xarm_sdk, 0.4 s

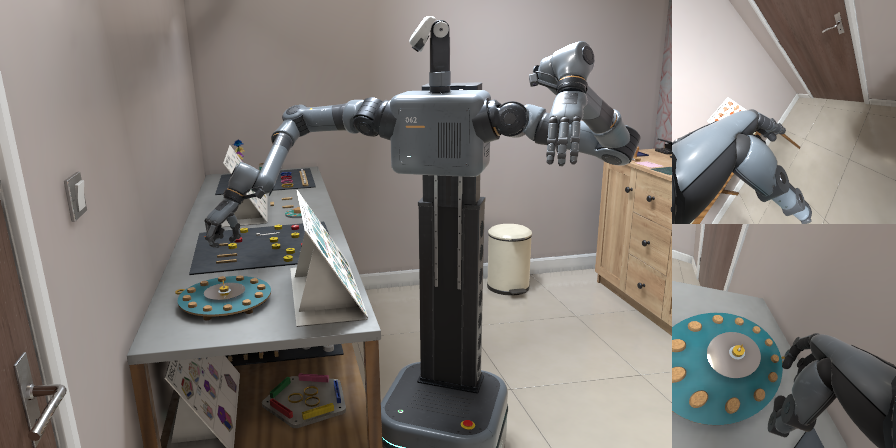R 446 -571 137, 1 -1 -100, 90 -43 1, 25, tips 17 18 108, 27 75 109, 6 43 75, -13 40 67. L 477 375 452, 0 0 -100, -100 0 0, 96, tips 17 13 122, 29 -106 123, 6 -107 125, -18 -107 121. Base. Camera 1896 460 736, -87 -39 -30, -39 92 -5
right.set_servo_cartesian([445.9, -570.6, 137.1, 179.3, 0.2, 64.7])
right.set_gripper_position(220)
right.move_thumb(17.1, 17.9, 107.6)
right.move_index(26.5, 75.0, 109.0)
right.move_middle(5.6, 43.4, 74.8)
right.move_ring(-13.1, 40.5, 66.6)
left.set_servo_cartesian([477.1, 374.7, 451.9, -180.0, 0.0, -90.0])
left.set_gripper_position(850)
left.move_thumb(16.8, 12.6, 122.0)
left.move_index(29.1, -106.0, 123.5)
left.move_middle(5.6, -106.9, 124.6)
left.move_ring(-18.0, -107.0, 121.0)
base.move(0.0, 0.0, 0.0)

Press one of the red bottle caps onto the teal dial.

right.set_servo_cartesian([344.4, -622.9, 114.2, 179.6, 0.0, 46.2])
right.set_gripper_position(224)
right.move_thumb(17.1, 17.3, 107.6)
right.move_index(26.2, 75.2, 108.9)
right.move_middle(5.6, 43.4, 74.9)
right.move_ring(-13.2, 40.5, 66.0)
left.set_servo_cartesian([476.9, 374.5, 451.4, -180.0, 0.0, -90.0])
base.move(-0.1, 0.0, 0.0)
